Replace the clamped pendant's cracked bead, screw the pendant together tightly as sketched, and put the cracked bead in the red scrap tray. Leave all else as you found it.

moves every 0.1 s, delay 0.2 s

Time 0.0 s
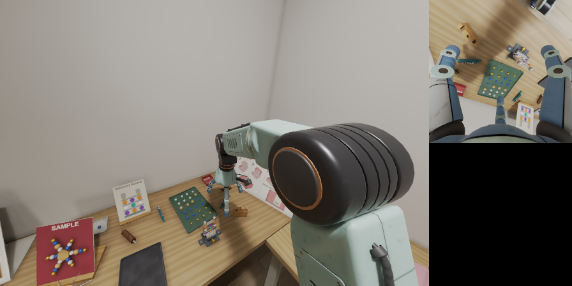C524 R509613367499600500413499452142t500418647i571541647m429541647e532523287 E471524

hold
E500510
E502535
E503568
E504594
E505601
E504588
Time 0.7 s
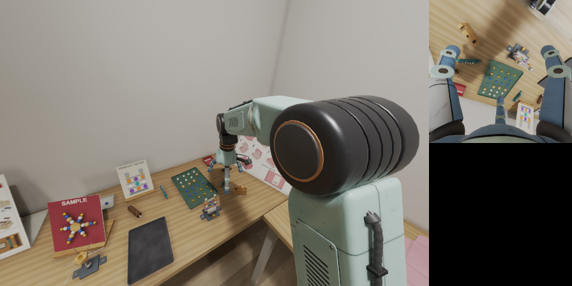C534 R511609368499600500412499452142t500418647i571541647m429541647e533519288 E471534

E503557
hold
hold
hold
hold
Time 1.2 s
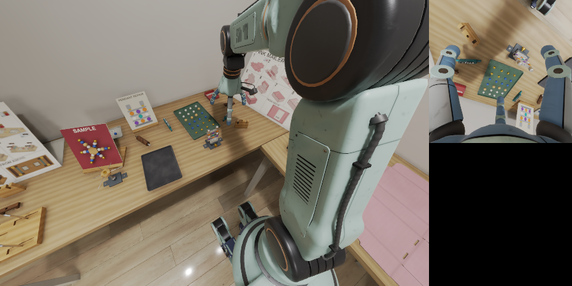C555 R513602372499600500411499454142t500418647i571541647m429541647e534512292 E472555

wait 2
B501500500
B507504500
B518512500
B531520500
B542526501
B547530501
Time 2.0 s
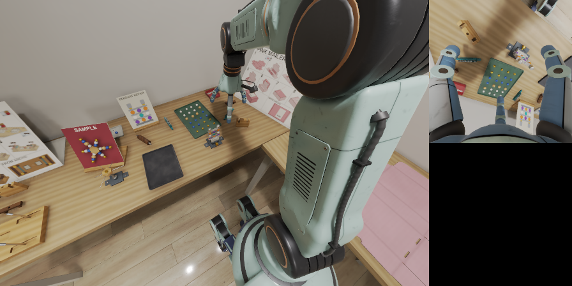C555 R513602372499600500411499454142t500418647i571541647m429541647e531512294 E472555

B548530500
B545529500
B538524500
B528517501
B514508500
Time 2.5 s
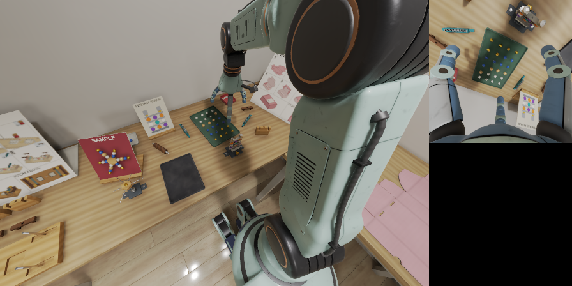C555 R513602372499600500411499454142t500418647i571541647m429541647e532512293 E472555

hold
hold
hold
hold
hold
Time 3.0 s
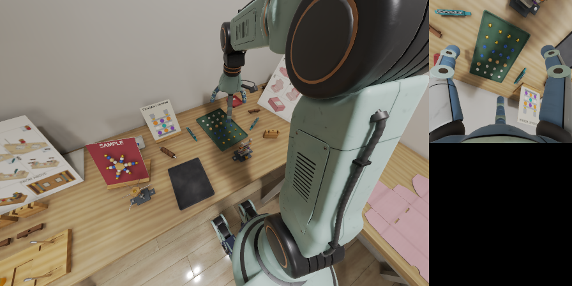C555 R513602372499600500411499454142t500418647i571541647m429541647e534512292 E472555

hold
hold
hold
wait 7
R501500499500501500500t500501500i499500500m501500500
R503501495500505500500t500512500i490494500m510494500
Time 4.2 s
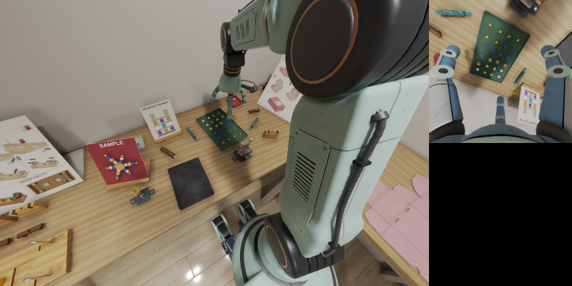C555 R513602372499600500411499454142t500418647i571541647m429541647e534512292 E472555

R506503489500509500500
R512505481500511500500t500511499i491495499m509495499
R516506474500511500500t500507499i491495499m509495499
R520507468500511500500t500506500i490495500m510495500
R522508463500511500500t500505500i490494500m510494500
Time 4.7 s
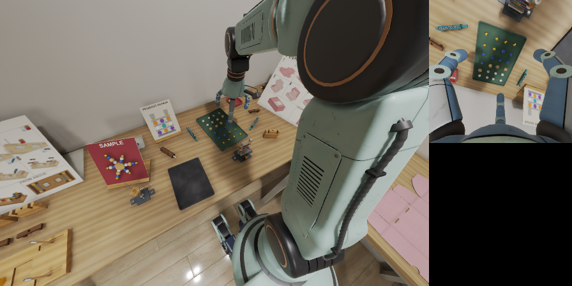C555 R517604366499600500406499466121t500431647i560534647m440534647e535510288 E472555

R522508464500511499500t500506500i489494500m511494500
R520508468499511499500t500507500i490494500m510494500
R517506473499512500500t500508500i490494500m510494500
R513505479500512500500t500508500i490494496m510494496
R509503485500511499500t500509500i490494493m510494493
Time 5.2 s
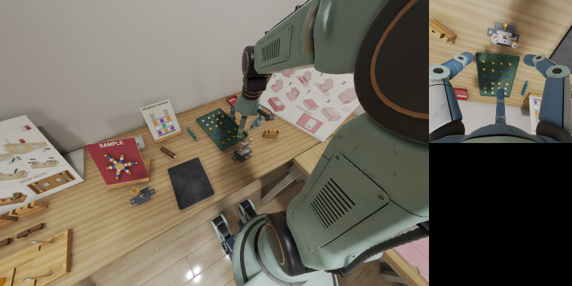C555 R529608347499600500401499489089t500442647i543525647m457525647e539505270 E472555

R505502490499510499500t500509500i489494488m511494488
R503501496499506500500t500510499i489494490m511494490
R501501499t500512493i490494493m510494493
Rt500512490i491494497m509494497
Rt500512488i491495499m509495499
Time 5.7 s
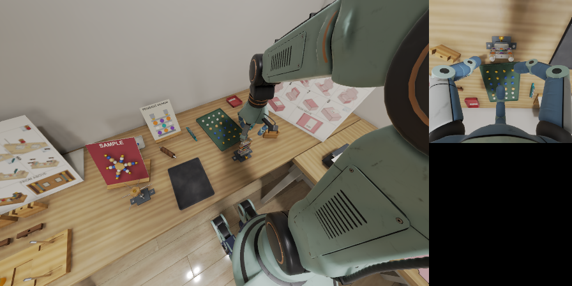C555 R532609342500600500400500503053t500458645i526515634m474515634e540505266 E472555

Rt500511492i495497499m505497499
Rt500508496i495497500m505497500
Rt500506499
Rt500505500
Rt500505500
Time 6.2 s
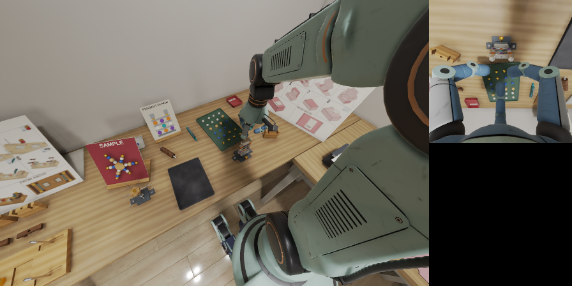C555 R532609342500600500400500503028t500474633i517510633m483510633e540505266 E472555

Rt500503499i499499499m501499499
Rt500505498i495497497m505497497
Rt500502499i497499499m503499499
Rt500505498i494497496m507497496
Rt500501500i500500501m500500501
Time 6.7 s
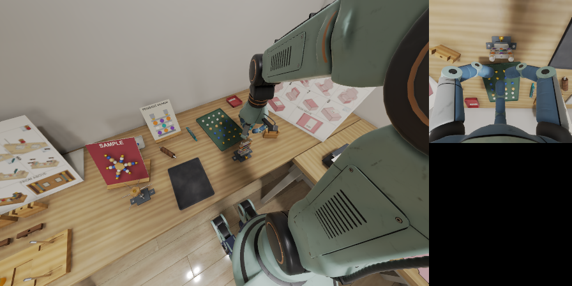C555 R532609342500600500400500503018t500480632i513508631m487508631e540505266 E472555

Rt500501502i503502502m497502502
Rt500500502
hold
hold
R499500499500520500500m499500500
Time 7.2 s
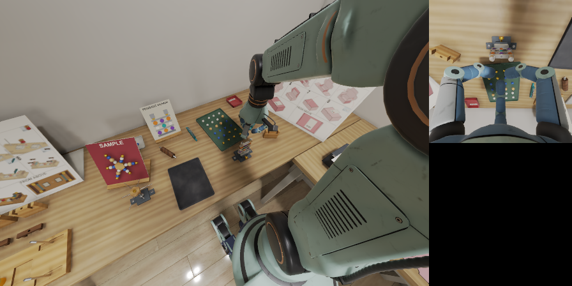C555 R532609342500600500400500503019t500482633i515509633m485509633e540505266 E472555

R499500498500540500500
R498500498500548500500
R498500498501548500500
R498500498501548500500
R498500497500548500500t500501499i499499499m501499499
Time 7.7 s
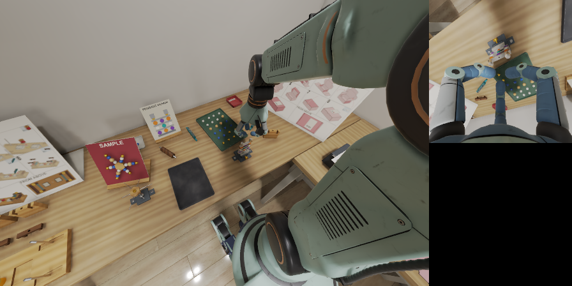C555 R531609341500600500423500563020t500482633i515509633m484509633e540504265 E472555

R498500498500548500500t500501500i499499500m501500500
R498500498500548500500
R498501498500548500500
R498501498500548500500
R498501498501548500500
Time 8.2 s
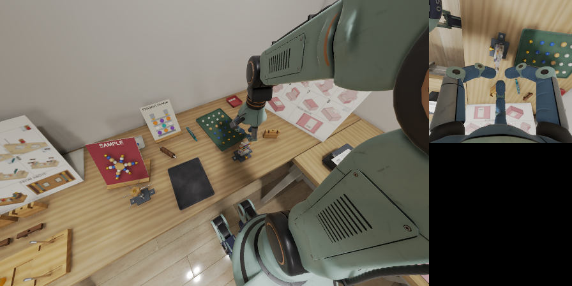C555 R530610340500600500501500600018t500483633i514508633m485509633e540504265 E472555

R498501498501548500500
R498501497500549501500
R498501498500548501500
R499501498501548500500
R499501498501547500500
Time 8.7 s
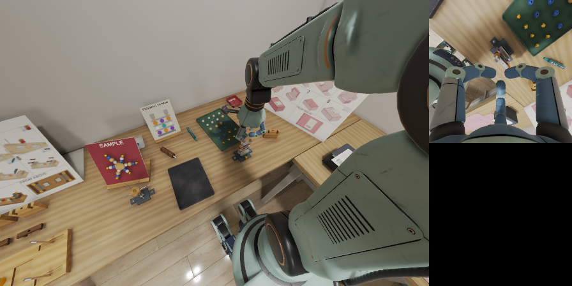C555 R529610339500600500579500561018t500483633i514508633m485509633e540504264 E472555

R498502498500541500500
R498504498500531500500
R497509497500518500500
R497514496
R498518498
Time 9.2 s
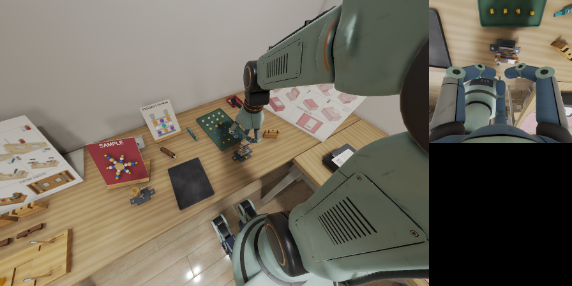C555 R528612338500600500600500501018t500483633i514508633m485509633e540504264 E472555

R499519499
R500516500
R500512500
R500509500
R500507500t500505500i496497500m504497500
